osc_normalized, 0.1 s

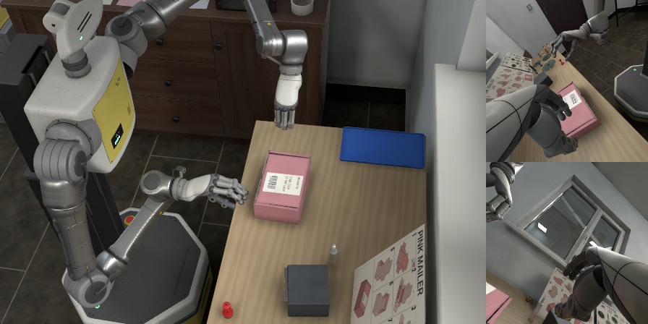R 482 -121 926, 85 -6 -53, 53 -4 85, 53, tips 13 16 134, 25 85 136, 7 86 135, -12 86 131. L 566 190 951, 0 14 -99, 0 99 14, 41, tips 14 -23 134, 25 -79 135, 7 -80 136, -11 -79 131. Base. Camera 777 -1094 2259, -17 63 -76, 98 19 -6

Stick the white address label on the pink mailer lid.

done
